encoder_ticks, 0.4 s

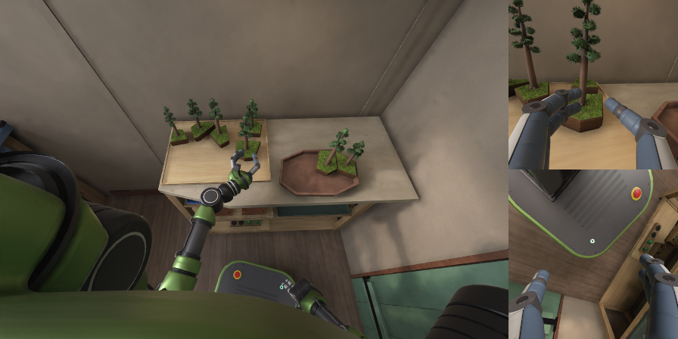R joints -52 -27 72 1 -74 2, 116 -173 527, 13 16 -98, 63 75 21, 126, tips 0 -75 146, 12 74 147, -12 74 147. L joints 0 -21 108 89 -39 1, 546 156 947, 100 2 -6, 2 -100 0, 33, tips 0 26 146, 12 -24 147, -12 -24 146. Torso joints 636. Camera 96 16 1626, 50 12 -86, 24 -97 0
1456,1745,2870,2062,1209,2065,126,0,-75,146,12,74,147,-12,74,147,2054,1810,3280,3057,1599,2065,33,0,26,146,12,-24,147,-12,-24,146,636

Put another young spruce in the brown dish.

1456,1745,2870,2062,1209,2066,126,0,-75,146,12,74,147,-12,74,147,2318,1919,3197,3034,1323,2091,33,0,26,146,12,-24,147,-12,-24,146,636
